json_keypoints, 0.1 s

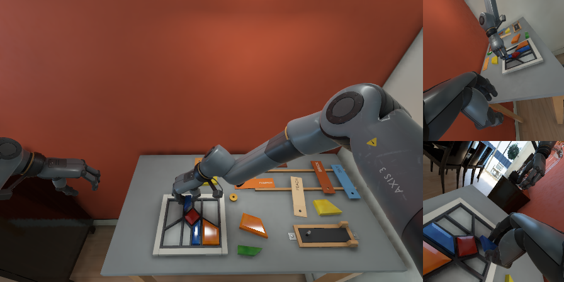R 473 108 55, 0 0 -100, -8 100 0, 18, tips 17 27 123, 25 62 125, 6 62 124, -13 42 57. L 441 419 152, 1 -1 -100, -51 86 -1, 37, tips 17 -20 124, 26 -74 125, 6 -74 125, -13 -40 67. Base. Camera 132 4 683, 71 4 -70, 5 -100 0
{"right": {"points": [472.8, 107.8, 175.5, 474.2, 89.5, 55.4, 471.2, 127.1, 55.5], "thumb": [16.8, 27.5, 123.2], "index": [24.8, 61.6, 125.1], "middle": [5.6, 61.9, 124.3], "ring": [-13.5, 41.9, 56.7]}, "left": {"points": [440.0, 420.0, 272.2, 425.9, 443.7, 151.9, 455.3, 394.6, 152.4], "thumb": [17.0, -20.0, 123.6], "index": [26.0, -73.6, 124.5], "middle": [5.6, -73.9, 124.6], "ring": [-13.1, -40.3, 66.8]}, "base": [0.0, 0.0, 0.000]}

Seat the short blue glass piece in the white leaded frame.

{"right": {"points": [471.8, 109.9, 173.3, 472.7, 97.9, 53.4, 470.9, 120.6, 53.3], "thumb": [18.7, 41.3, 119.7], "index": [23.8, 53.8, 123.0], "middle": [5.6, 56.2, 122.1], "ring": [-13.3, 41.2, 57.5]}, "left": {"points": [440.0, 420.5, 272.0, 425.9, 444.1, 151.7, 455.3, 395.0, 152.2], "thumb": [16.9, -20.0, 123.8], "index": [25.7, -74.2, 125.3], "middle": [5.6, -73.4, 124.2], "ring": [-13.3, -40.2, 66.6]}}
